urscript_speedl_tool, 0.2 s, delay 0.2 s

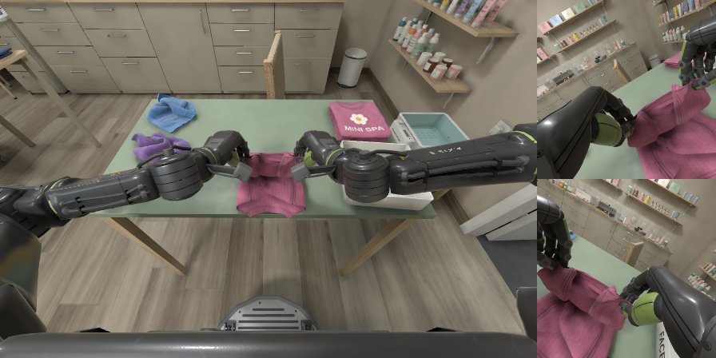R 81 386 367, -26 89 37, -9 -40 91, 0, tips 16 44 122, 21 59 126, 4 59 126, -13 52 122, -28 54 110. L -65 386 366, 27 89 35, -12 40 -91, 0, tips 16 -44 122, 21 -58 126, 4 -55 125, -12 -51 122, -28 -52 109. Base. Head 0 52. Camera 521, 0 79 62, 100 0 0

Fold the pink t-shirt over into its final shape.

speedl(in_tool([-0.005, -0.115, 0.065, -0.42, 0.00, -0.01]), a=5) # right
rq_move(255) # right
set_thumb([0.000, 0.000, 0.000]) # right
set_index([0.000, 0.000, 0.000]) # right
set_middle([0.000, 0.000, 0.000]) # right
set_ring([0.000, 0.000, 0.000]) # right
set_little([0.000, 0.000, 0.000]) # right
speedl(in_tool([-0.007, 0.114, 0.066, 0.45, 0.01, -0.03]), a=5) # left
rq_move(255) # left
set_thumb([0.000, 0.000, 0.000]) # left
set_index([0.000, 0.000, 0.000]) # left
set_middle([0.000, 0.000, 0.000]) # left
set_ring([0.000, 0.000, 0.000]) # left
set_little([0.000, 0.000, 0.000]) # left
set_base([0.000, 0.000, 0.00])
set_head([0.00, 0.00])
